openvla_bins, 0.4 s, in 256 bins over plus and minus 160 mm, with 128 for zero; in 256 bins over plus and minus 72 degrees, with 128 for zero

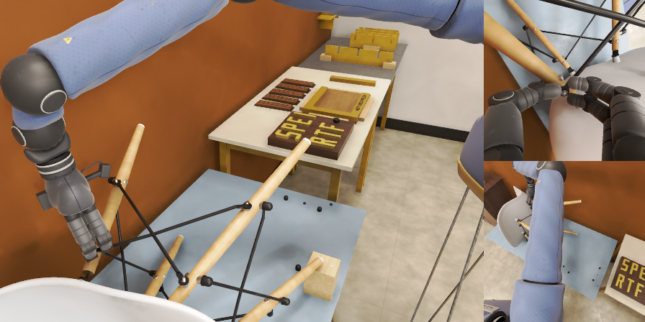R -294 171 757, 16 86 48, 61 30 -73, 8, tips 0 -16 159, 15 14 160, -15 15 160. Base. Camera 889, 0 -86 -51

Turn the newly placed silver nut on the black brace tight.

125 127 129 128 64 90 14 128 128 128 128 128 128 128 128 128 128 128 128
